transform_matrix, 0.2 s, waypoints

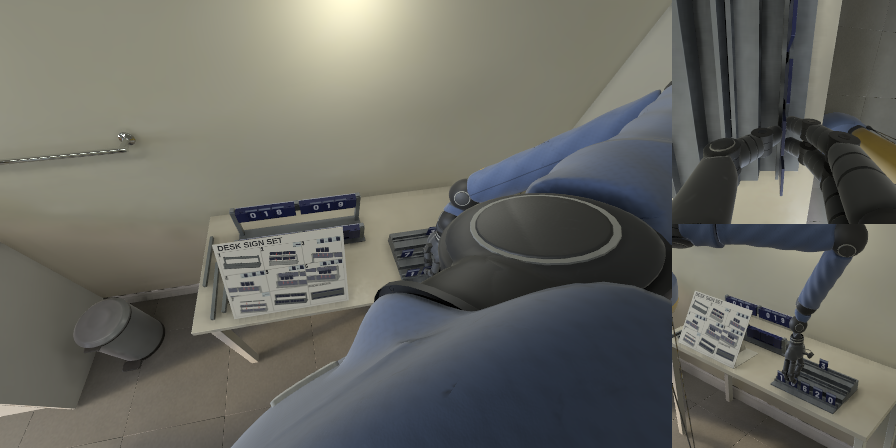R 239 -644 63, -6 4 -100, -85 51 7, 0, tips 0 -12 177, 15 9 178, -15 9 178. Base. Head -41 52. Camera 108 -60 954, 47 -40 -79, -65 -76 0
matrix: -0.516 -0.855 -0.055 0.239 -0.857 0.514 0.040 -0.644 -0.006 0.068 -0.998 0.063; gripper: 0.000; thumb: 0.000 -0.012 0.177; index: 0.015 0.009 0.178; middle: -0.015 0.009 0.178
base: 0.000 0.000 0.000
head: -0.713 0.905

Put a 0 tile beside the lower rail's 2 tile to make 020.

matrix: -0.516 -0.855 -0.054 0.240 -0.857 0.514 0.040 -0.644 -0.006 0.067 -0.998 0.069; thumb: 0.000 0.021 0.156; index: 0.015 -0.017 0.163; middle: -0.015 -0.015 0.164
head: -0.710 0.905
